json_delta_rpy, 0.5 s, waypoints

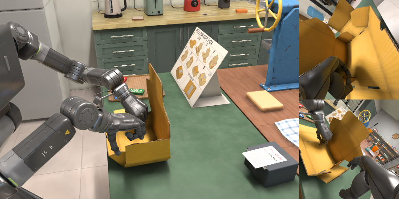R 499 -145 164, 18 10 -98, 67 72 20, 70, tips 15 4 125, 24 89 125, 6 89 126, -10 40 66, -22 39 60. L 500 136 30, 24 19 -95, -67 74 -2, 0, tips 14 -36 107, 19 -49 109, 7 -45 59, -10 -43 54, -22 -42 50. Base. Camera 620 -810 688, -7 87 -49, 100 6 -3

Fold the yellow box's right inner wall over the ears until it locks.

{"right": {"position": {"x": -26.9, "y": -35.3, "z": -43.8}, "rotation": {"roll": 7.4, "pitch": -12.6, "yaw": -7.7}, "thumb": {"thumb_x": 0.8, "thumb_y": 0.1, "thumb_z": 0.0}, "index": {"index_x": 0.0, "index_y": -0.5, "index_z": 0.0}, "middle": {"middle_x": 0.0, "middle_y": -0.2, "middle_z": 0.0}, "little": {"little_x": 0.2, "little_y": 0.0, "little_z": 0.1}}, "left": {"position": {"x": -2.5, "y": 2.3, "z": -13.2}, "rotation": {"roll": -0.9, "pitch": 2.0, "yaw": 0.2}, "thumb": {"thumb_x": 7.5, "thumb_y": -24.7, "thumb_z": -18.2}, "index": {"index_x": 4.8, "index_y": 19.6, "index_z": -19.2}, "middle": {"middle_x": -0.3, "middle_y": 0.5, "middle_z": 3.7}, "ring": {"ring_x": -0.6, "ring_y": 0.7, "ring_z": 2.5}, "little": {"little_x": 0.5, "little_y": 0.0, "little_z": 0.2}}}
